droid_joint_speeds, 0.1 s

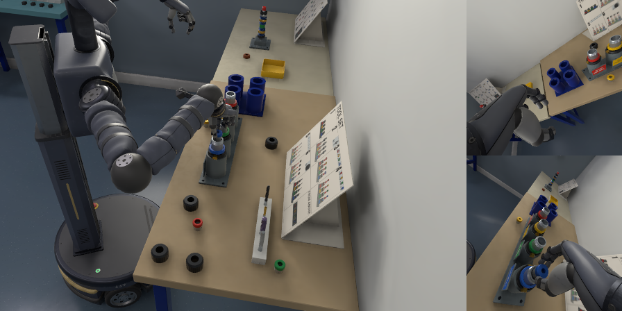R joints 115 84 -100 125 106 -65 -9, 415 -277 188, 0 0 -100, 65 76 0, 23, tips 15 28 124, 24 65 125, 6 67 125, -10 42 56, -22 42 51. L joints -31 102 67 123 100 -80 31, 420 300 303, 0 0 -100, -96 26 0, 46, tips 15 -16 124, 24 -77 125, 6 -78 125, -10 -40 66, -21 -39 59. Torso joints 601. Base. Camera 108 -1230 937, 28 71 -65, 95 -31 6

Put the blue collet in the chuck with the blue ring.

[-0.09, 0.02, -0.05, 0.03, -0.08, 0.10, -0.02, 0.91, 0.000, 0.000, 0.000, 0.000, 0.000, 0.000, 0.000, 0.000, 0.000, 0.000, 0.000, 0.000, 0.000, 0.000, 0.000, 0.00, 0.00, 0.00, 0.00, 0.00, 0.00, 0.00, 0.51, 0.000, 0.000, 0.000, 0.000, 0.000, 0.000, 0.000, 0.000, 0.000, 0.000, 0.000, 0.000, 0.000, 0.000, 0.000, 0.000, 0.000, 0.000, 0.00]
